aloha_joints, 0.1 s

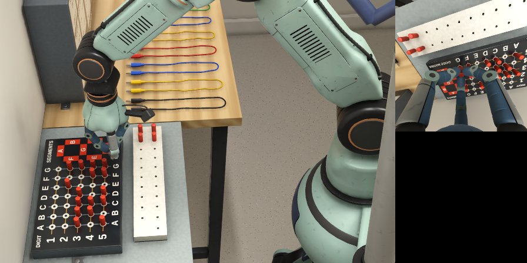R joints -9 27 102 -2 45 -57, 481 73 100, -1 -1 -100, 40 92 -1, 5, tips 0 -10 145, 10 5 145, -9 5 145. Torso joints 288. Base. Camera 57 838 1036, 20 -67 -72, -96 -29 1
[-0.149, 0.477, 1.773, -0.032, 0.782, -0.993, 0.03, 0.000, -0.010, 0.145, 0.010, 0.005, 0.145, -0.009, 0.005, 0.145, 0.288, 0.000, 0.000, 0.000]

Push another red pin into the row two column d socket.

[-0.221, 0.570, 1.628, -0.035, 0.831, -0.921, 0.06, 0.000, 0.007, 0.135, -0.012, -0.008, 0.129, 0.013, -0.008, 0.128, 0.288, 0.000, 0.000, 0.000]
